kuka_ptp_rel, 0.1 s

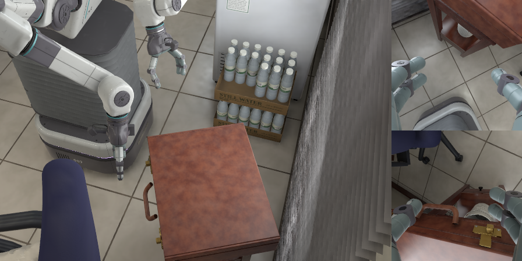R joints 21 132 -32 140 75 -51 -65, 446 -539 727, 5 -35 -94, -44 83 -34, 84, tips 0 -53 146, 12 48 147, -12 48 147. L joints 111 -1 -86 94 -112 80 -22, 492 -215 791, 33 -28 -90, -49 -87 9, 82, tips 0 53 146, 12 -46 147, -12 -46 147. Torso joints 77. Camera 860 -1111 1784, -18 57 -80, 95 30 0

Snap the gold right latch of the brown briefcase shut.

R: PTP_REL {A1 -1.39, A2 -0.62, A3 -0.58, A4 -1.03, A5 -5.09, A6 0.50, A7 -0.23}
R: GRIP(80.2)
R: SET_thumb({thumb_x 0.0, thumb_y 2.4, thumb_z 0.2})
L: PTP_REL {A1 -0.50, A2 -1.27, A3 -0.62, A4 -2.29, A5 -1.67, A6 -3.10, A7 -3.13}
L: GRIP(76.1)
L: SET_thumb({thumb_x 0.0, thumb_y -3.4, thumb_z 0.2})
L: SET_index({index_x 0.0, index_y 4.2, index_z 0.0})
L: SET_middle({middle_x 0.0, middle_y 4.2, middle_z 0.0})
